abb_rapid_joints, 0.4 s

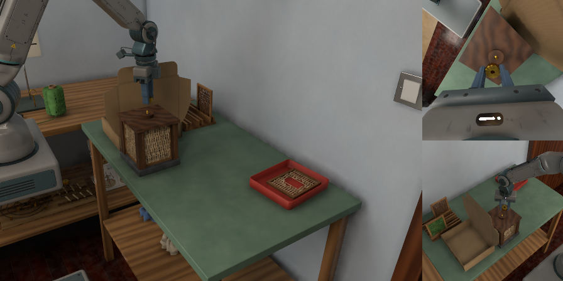R joints 18 22 27 113 -13 47 -119, 509 31 256, 2 1 -100, 71 71 2, 31. Torso joints 599. Base. Camera 24 -1081 720, 50 74 -46, 84 -55 3
MoveAbsJ [18.2,22.0,26.5,113.3,-13.0,46.5,-119.5], vmax, fine, tool0;
g_MoveTo 31.0;
Set_torso [598.6];
Set_base [0.0,0.0,0.0];

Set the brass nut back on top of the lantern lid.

MoveAbsJ [17.2,22.7,27.7,112.0,-13.1,47.9,-120.6], vmax, fine, tool0;
g_MoveTo 20.9;
